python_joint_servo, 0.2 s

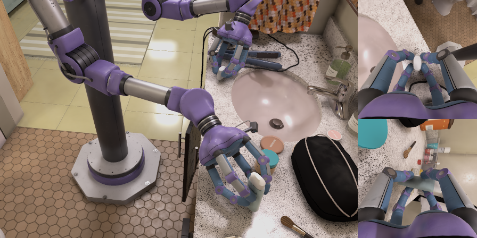R joints 20 2 76 -41 -44 115, 812 -410 70, 81 -51 -29, -22 -72 66, 32, tips 0 -26 178, 25 0 178, -1 26 178, -26 0 178. L joints 18 -6 93 88 -141 108, 553 57 34, -5 -60 -80, -76 -49 42, 29, tips 0 24 178, 24 0 179, 1 -25 178, -24 0 179. Camera 823 -828 674, -32 64 -70, 89 46 2
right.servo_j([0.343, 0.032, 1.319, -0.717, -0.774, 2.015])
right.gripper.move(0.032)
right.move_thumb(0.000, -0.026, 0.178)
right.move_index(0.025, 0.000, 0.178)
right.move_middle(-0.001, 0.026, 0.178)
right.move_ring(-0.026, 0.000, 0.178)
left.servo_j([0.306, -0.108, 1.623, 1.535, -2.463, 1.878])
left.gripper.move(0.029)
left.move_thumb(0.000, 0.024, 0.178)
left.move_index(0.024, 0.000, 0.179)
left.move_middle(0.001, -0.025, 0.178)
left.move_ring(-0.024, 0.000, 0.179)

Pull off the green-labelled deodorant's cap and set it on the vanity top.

right.servo_j([0.343, 0.029, 1.280, -0.765, -0.752, 2.059])
right.gripper.move(0.017)
right.move_thumb(0.000, -0.021, 0.175)
right.move_index(0.019, 0.005, 0.175)
right.move_middle(0.002, 0.019, 0.175)
right.move_ring(-0.017, -0.006, 0.174)
left.servo_j([0.298, -0.107, 1.612, 1.506, -2.428, 1.840])
left.gripper.move(0.013)
left.move_thumb(0.000, 0.018, 0.175)
left.move_index(0.013, 0.005, 0.174)
left.move_middle(-0.004, -0.016, 0.174)
left.move_ring(-0.014, -0.005, 0.174)
